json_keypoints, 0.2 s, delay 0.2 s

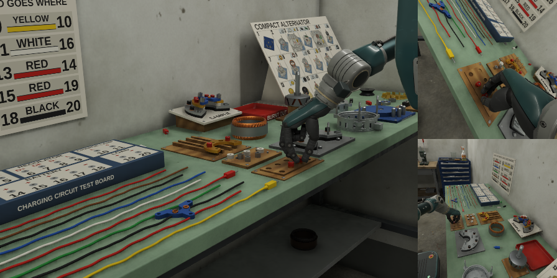R 415 -127 17, -1 0 -100, 86 51 -1, 5, tips 15 36 124, 24 54 125, 6 58 126, -10 40 62, -21 39 56. Base. Camera -178 815 368, 66 -71 -27, -74 -67 -4
{"arm": {"points": [416.5, -126.3, 137.2, 404.3, -133.0, 17.3, 425.9, -120.3, 17.0], "thumb": [15.5, 36.2, 124.1], "index": [24.1, 54.1, 125.1], "middle": [6.2, 58.5, 125.6], "ring": [-9.7, 40.2, 62.1], "little": [-20.7, 39.3, 56.0]}, "base": [0.0, 0.0, 0.000]}

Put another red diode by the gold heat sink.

{"arm": {"points": [416.3, -125.7, 145.8, 406.3, -131.2, 25.9, 423.5, -121.0, 25.7], "thumb": [15.4, 44.1, 122.1], "index": [23.0, 49.9, 124.1], "middle": [6.1, 53.3, 123.4], "ring": [-9.7, 41.1, 57.6], "little": [-21.1, 40.3, 52.8]}}
